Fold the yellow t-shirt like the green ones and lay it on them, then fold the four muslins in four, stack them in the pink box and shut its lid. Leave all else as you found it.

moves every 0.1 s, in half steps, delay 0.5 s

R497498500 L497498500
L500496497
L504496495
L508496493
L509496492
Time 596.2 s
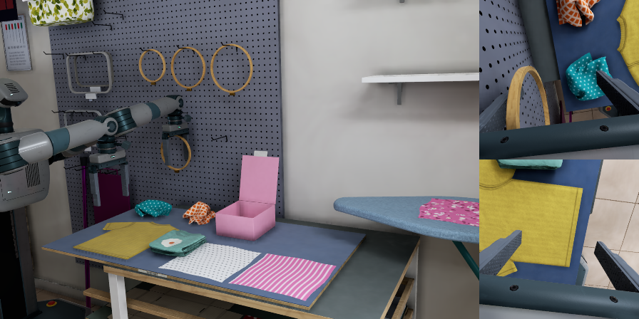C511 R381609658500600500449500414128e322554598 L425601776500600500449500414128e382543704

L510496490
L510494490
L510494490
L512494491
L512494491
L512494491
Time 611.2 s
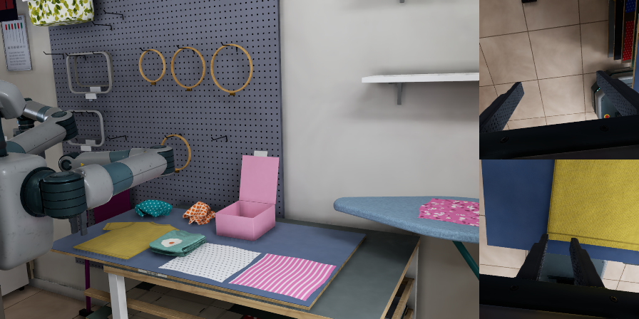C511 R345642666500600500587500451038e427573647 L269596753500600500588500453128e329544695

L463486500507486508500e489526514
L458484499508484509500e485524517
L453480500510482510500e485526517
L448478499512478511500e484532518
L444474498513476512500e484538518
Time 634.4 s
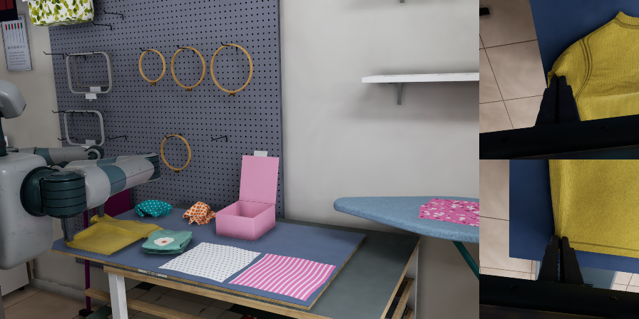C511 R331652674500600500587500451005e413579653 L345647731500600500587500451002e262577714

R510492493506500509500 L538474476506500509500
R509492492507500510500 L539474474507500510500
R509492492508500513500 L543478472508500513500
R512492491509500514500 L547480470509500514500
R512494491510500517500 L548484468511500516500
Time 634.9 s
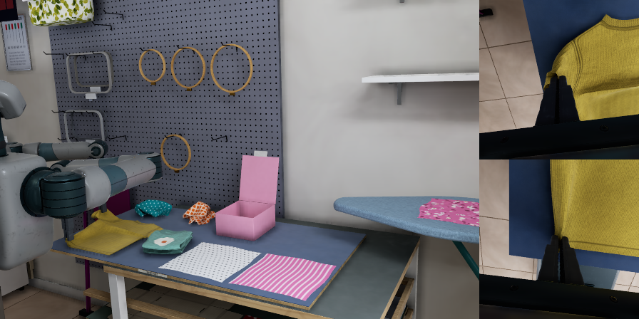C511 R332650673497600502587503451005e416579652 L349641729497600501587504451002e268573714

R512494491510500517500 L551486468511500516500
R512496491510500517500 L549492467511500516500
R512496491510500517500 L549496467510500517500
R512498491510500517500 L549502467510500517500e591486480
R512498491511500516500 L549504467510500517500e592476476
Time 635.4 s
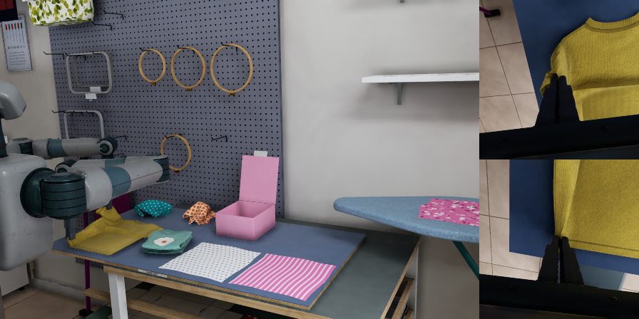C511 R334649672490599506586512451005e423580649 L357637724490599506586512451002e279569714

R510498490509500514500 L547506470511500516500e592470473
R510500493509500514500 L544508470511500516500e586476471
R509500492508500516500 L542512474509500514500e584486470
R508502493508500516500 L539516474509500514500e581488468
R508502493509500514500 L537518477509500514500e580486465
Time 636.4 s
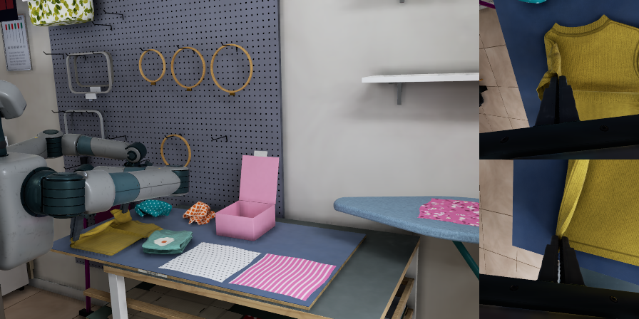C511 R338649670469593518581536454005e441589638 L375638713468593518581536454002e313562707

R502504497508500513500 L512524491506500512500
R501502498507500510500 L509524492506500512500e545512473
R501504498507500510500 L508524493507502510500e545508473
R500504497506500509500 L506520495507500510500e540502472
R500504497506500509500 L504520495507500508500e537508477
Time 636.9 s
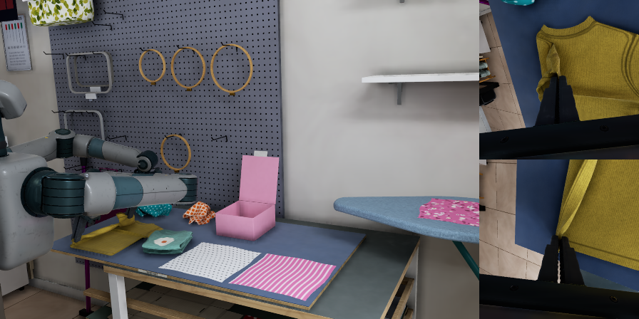C511 R339649669460589524577546456005e448594632 L381642710460589524577546457002e325562701

R500502497504500508500 L501518498505500506500e527512483
R498502499504500505500 Le519512487
L498506499
hold
hold
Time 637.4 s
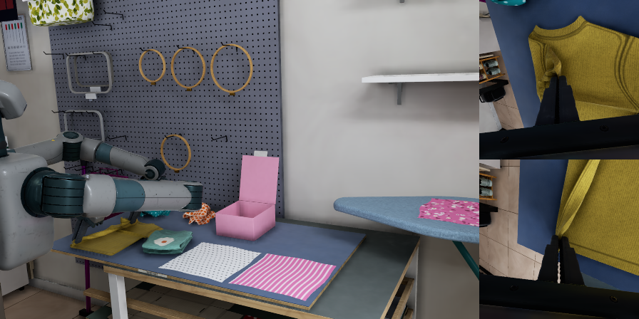C511 R340650669454584528574554459005e452599627 L383647709453584528573554459002e334564696

hold
hold
L498498499499500502500
hold
R497500500
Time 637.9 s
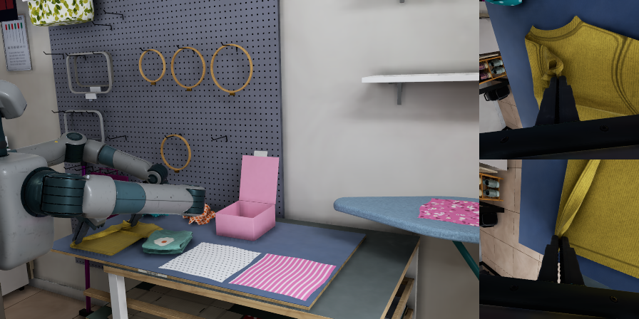C511 R340651669451582530572557460005e454602624 L383650709451582529572557460002e337565694

hold
hold
hold
hold
hold
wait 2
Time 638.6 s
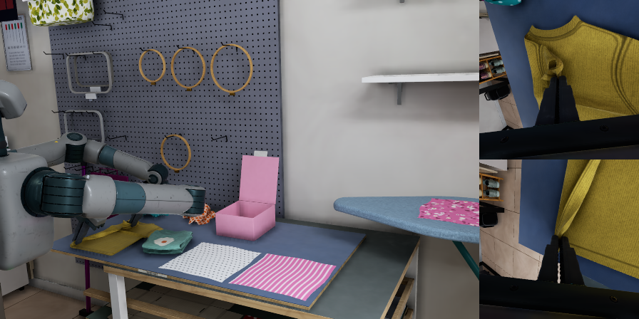C511 R340651669451582530571557460005e453602624 L383650708451582529571557460002e337565694

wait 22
L498498499502500501510
R498498499500500500504 L498498499500500500506
L498500499
hold
R498498499500500500497 L498500499501500498497
hold
R498498499500500500511 L498498499500500500513
L498498499500500500500
R500498497500500500509 L498500499500500500508
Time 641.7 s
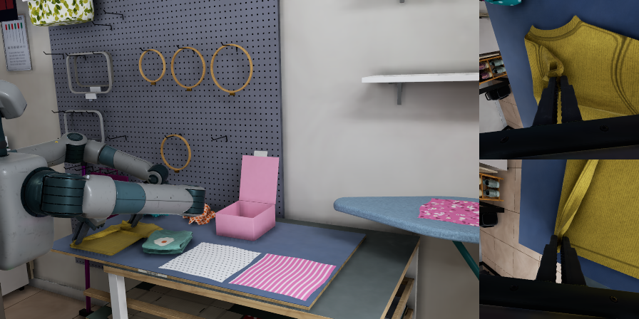C511 R340651669451582530571557460007e453602624 L383650708450582529571558460007e337565694

L498502499
R500500497500500500506 L498502499500500500506
R500500497 L498502499
hold
hold
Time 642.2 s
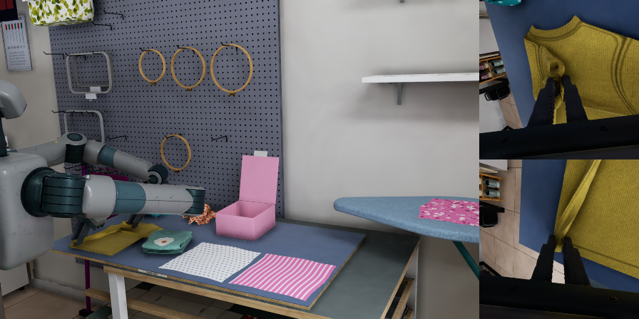C511 R340651669451582530571557460015e453602624 L383650709451582529571557460015e337565694

hold
hold
hold
L496500499
hold
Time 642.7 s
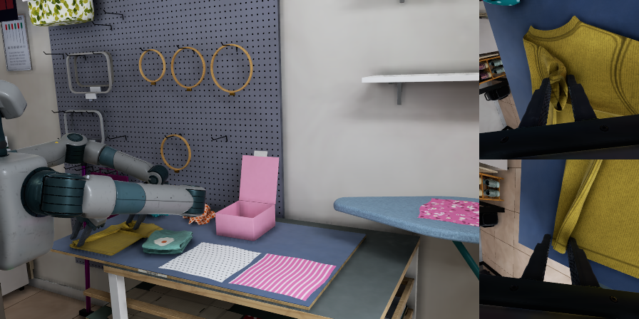C511 R340651668451582529571558460030e454602624 L384651709450582529571557460030e337566694

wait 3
R502498497 L502498497
R506498495500500500503 L508496493500500500503
R510496493500500500503 L516492489
R514494491 L521490485
R517492487 L522486484
R521488485 L522482484
R525486483501500498500 L523480482
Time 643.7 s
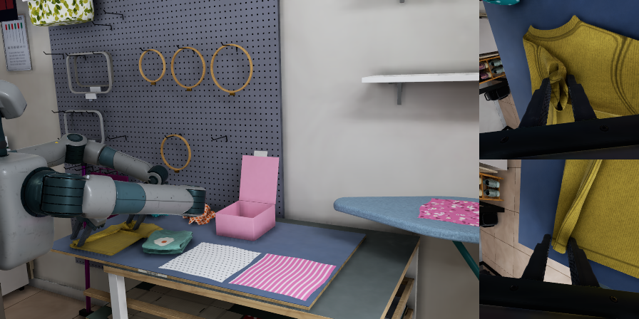C511 R340651668451582529571557460030e454602624 L383651709450582529571557460030e337566694

R527484483 L525476483500500497503
R533482479498500493500 L526474485498500493500
R535478476494500488500 L526470485494500488500
R539472474490498483500 L527466483490500483500
R541466471488498479500 L526462485488500479500e484474511
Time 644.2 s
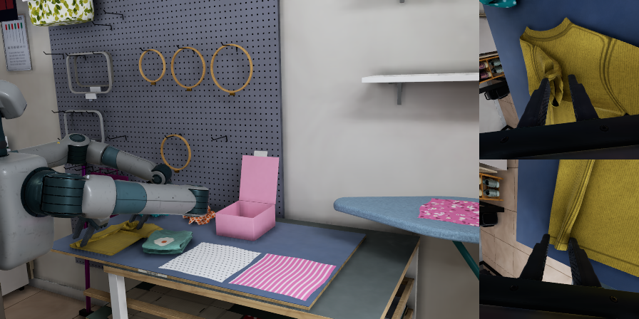C511 R344650666451582529571558460033e457601621 L388649706450582529571558460033e340566692

R546460472487498478500 L528458486487500478500e479470512
R548454468485500477500e508414509 L526454489487500478503
R548450468487500478500 L526450489487500478500
R548446468487500478500 L524450491488498479500
R545446469487500481500 L522450494490498480500
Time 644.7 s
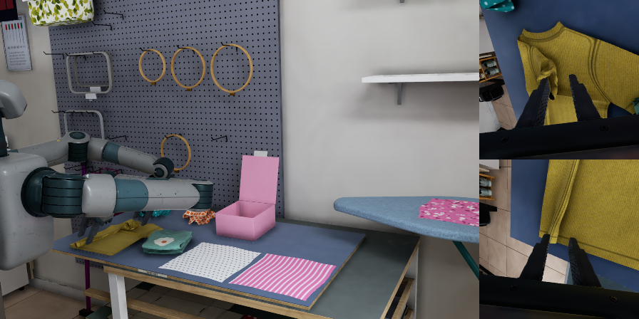C511 R351646662456585527575552459033e461596619 L393644703455586526575552458036e342564690

R544446470489500482500 L519450494490500483500
R540450472489500484500 L516454495492500484500
R535456476491500486500 L512460497492500487500
R523468482 L508472499494500491500
L504482498
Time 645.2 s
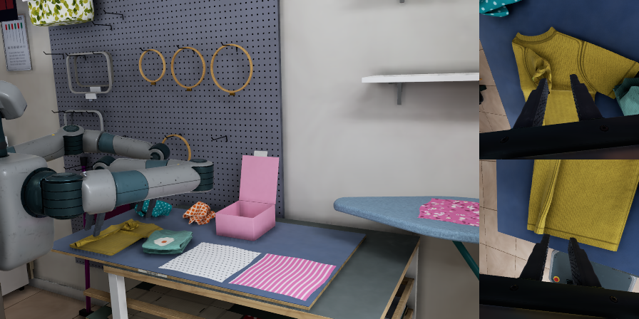C511 R360637657468593519581537455033e462580620 L399636701468593519581537455039e337558693

R504492495
hold
hold
hold
R514498495500500497500 L486500505
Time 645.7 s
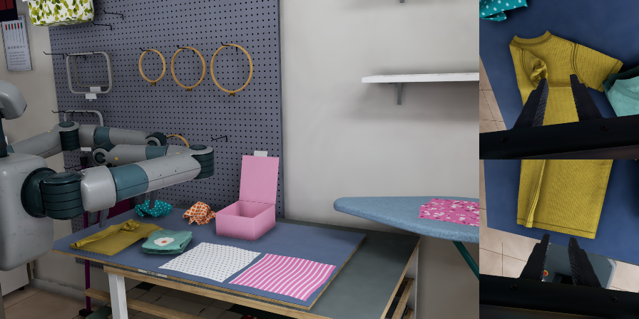C511 R368629652477596514584527453033e463569619 L402628700477596514584527453039e333554695

R532498491498500496496 L474504508500500500495
R549498487496500495500 L462506514
R559498484495500494496 L457508515498500499495
R564496480494500491500e534490451 L453508517e455500527
R570496479494500491496e534488448 L449510519500500500495e454500526
R571496478494498488500 L446512520500500500500e454502526
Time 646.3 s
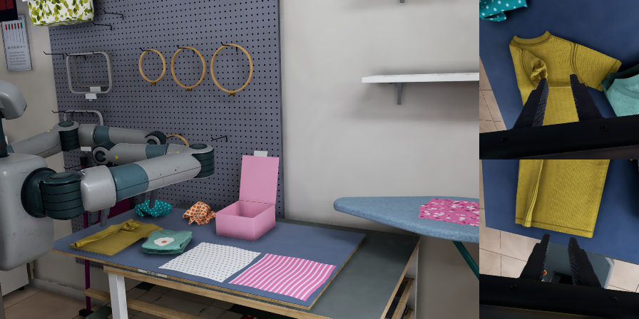C511 R369629652478597513584526453032e463568618 L401628701477596514584526453038e332554695

R574498477494500488495 L443516520500500500495e451506526
R573496479494500488500 L445518521
R571496481494500488495 L445520521500500500494
R566496481494500488500 L446522520
R561496481492500487497 L446524520500500500496
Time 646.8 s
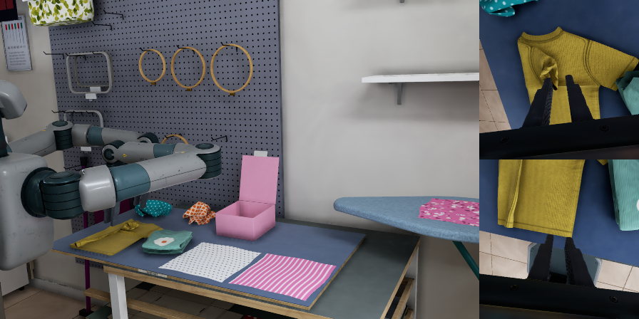C511 R381628649483598510585520452021e469567610 L393630704478597513584526453024e324553700

R553498482492500487500 L450526520
R546496484492500487494 L453528520500498500493
R536498489492500487500 L456528520
R526498492492500487500 L460530518
R516498495 L461530519500500500500
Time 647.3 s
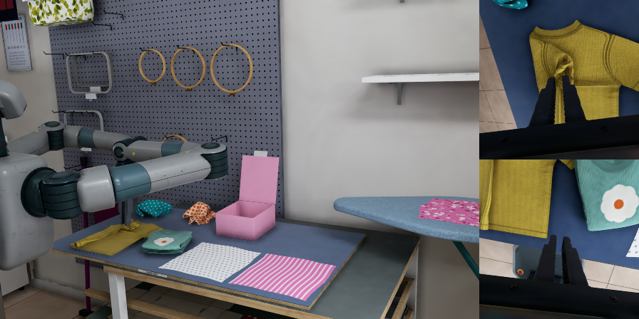C511 R395628645490599506587512452006e475565600 L383633708478597513584526453007e315554705

R508498496496500492500 L465534517
R502498497498500496500 L468536516e476518509
L472538514
R498498499 L479538512
L483534510
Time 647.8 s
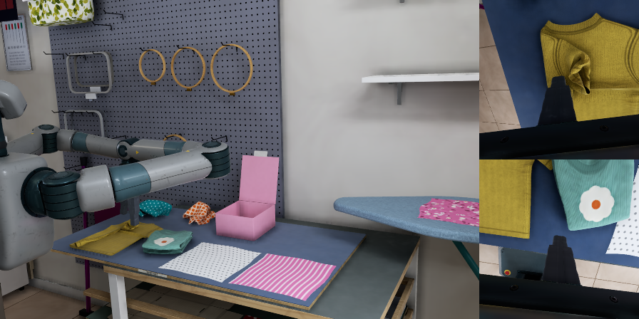C511 R403628643498600501587502451000e476563597 L374639712478597513585526453000e306558708

L489530504
L494526501
L500520497
L504516495
L506512495
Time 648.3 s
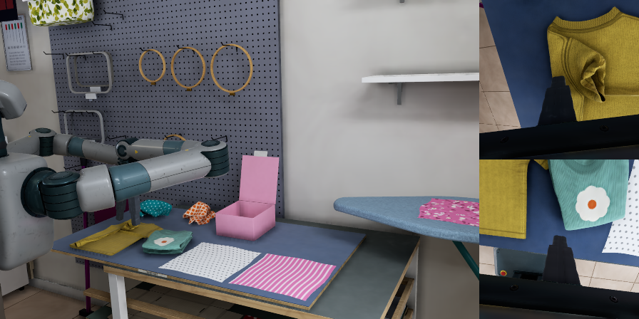C511 R404628643500600500587500451000e476563598 L369647715478597513584526453000e301561710

L506510495
L505506496
hold
L500500497
hold
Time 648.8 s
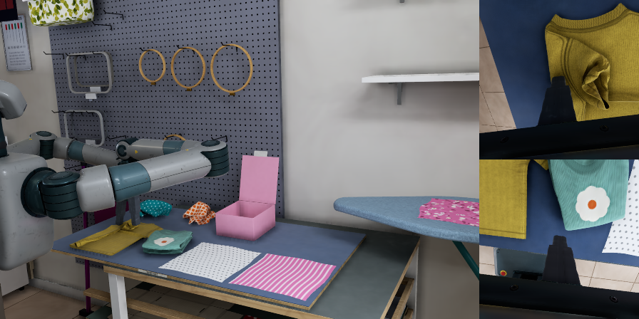C511 R404628643500600500587500451000e476563598 L369651715478597513584526453000e301564711

hold
L502498497
L506498495
L512500491
L513500489
L516500489
L517500487
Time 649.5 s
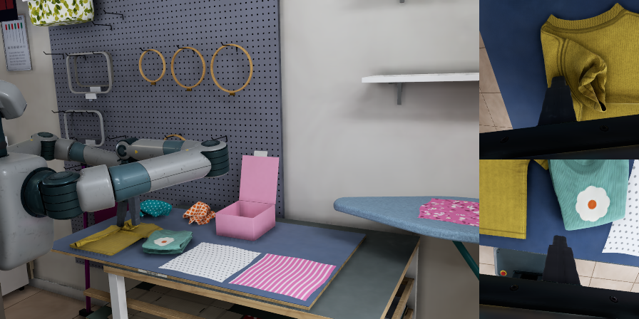C511 R404628643500600500587500451000e476563599 L370653715478597513584526453000e302565710

L517500487
L518500486
L518500486
L521500485
L521500485
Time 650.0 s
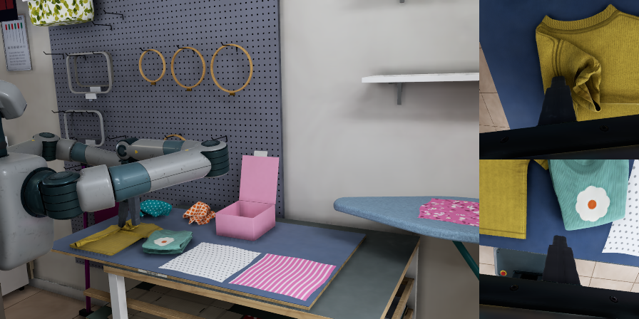C511 R404628643500600500587500451000e476563599 L372653714478597513584526453000e304566710

L522500484e527500490
L522498484
L525498483
L525498483
L526500482
